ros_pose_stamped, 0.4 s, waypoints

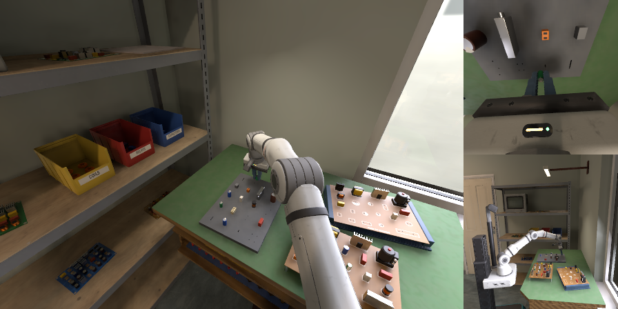R 756 283 58, 21 -4 -98, 18 98 0, 11. Base. Camera 10 178 659, 80 25 -54, 30 -96 0
pose: {position: {x: 0.7556, y: 0.2828, z: 0.0582}, orientation: {x: 0.088, y: 0.991, z: -0.010, w: 0.105}}
gripper: {position: 0.0113}
base: {forward: 0.0000, left: 0.0000, turn_left: 0.000}

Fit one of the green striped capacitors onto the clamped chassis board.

pose: {position: {x: 0.7261, y: 0.1502, z: 0.0829}, orientation: {x: -0.118, y: 0.987, z: 0.013, w: 0.104}}
gripper: {position: 0.0003}
